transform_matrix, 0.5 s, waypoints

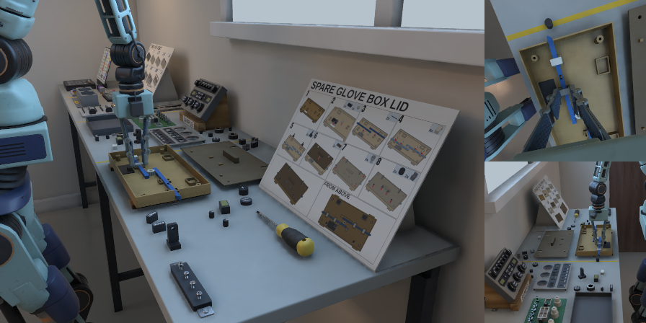R 316 20 45, 0 1 -100, 100 -1 0, 23. Base. Camera 87 -1110 422, 41 85 -33, 90 -44 -1
matrix: 0.006 1.000 -0.001 0.316 1.000 -0.006 0.006 0.020 0.006 -0.002 -1.000 0.045; gripper: 0.023
base: 0.000 0.000 0.000

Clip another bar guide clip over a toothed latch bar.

gripper: 0.033
